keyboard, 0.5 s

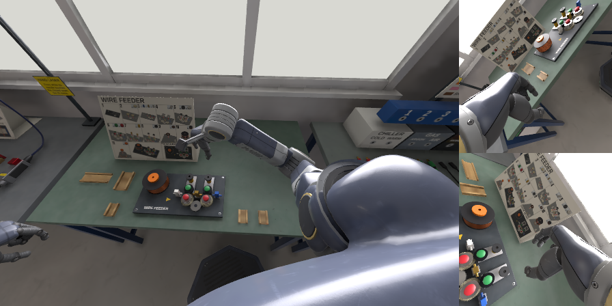R -100 447 365, -1 100 0, -60 -1 80, 55, tips 15 11 124, 24 82 125, 6 82 125, -10 40 66, -22 39 60. L -554 503 64, 1 100 1, -43 2 -90, 17, tips 15 -24 125, 16 -69 126, 7 -43 74, -10 -41 66, -22 -39 59. Base. Head -26 52. Camera 634, 0 78 62, 100 0 0

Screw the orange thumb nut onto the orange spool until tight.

esc
